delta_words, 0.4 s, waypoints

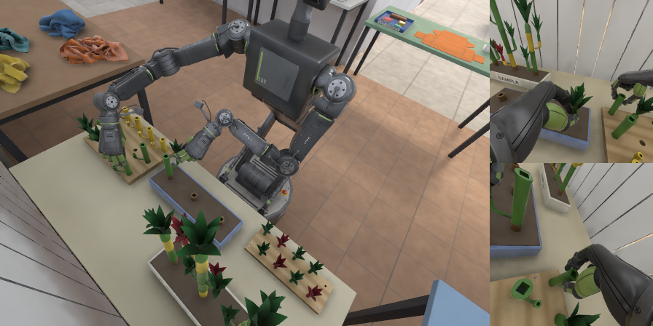R -373 776 567, 0 100 -1, 17 -1 -98, 20, tips 15 27 125, 24 62 126, 6 61 126, -10 40 66, -21 39 60. L -160 723 574, -69 72 4, 16 10 98, 5, tips 15 -36 125, 24 -57 125, 6 -56 125, -10 -43 56, -22 -42 51. Base. Camera 872, 10 79 61, 99 -13 0

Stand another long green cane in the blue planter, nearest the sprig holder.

R up 16 close 16t501511498i499495499m500498498r500501495l501502495 L right 0 tipright 1 close 5t501490497i499506498m500505498r500500500l501501501 B500499500
